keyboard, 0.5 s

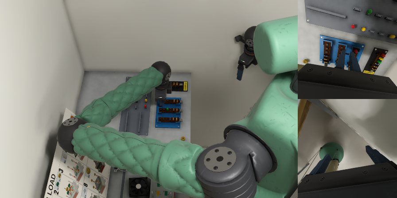R 363 1381 1160, -1 100 0, 68 1 74, 110. L -27 1447 1049, -1 100 0, 7 0 100, 15. Base. Camera 2359, -5 80 59, 100 6 0

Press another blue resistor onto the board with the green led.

L> d33 f11 s21 x6
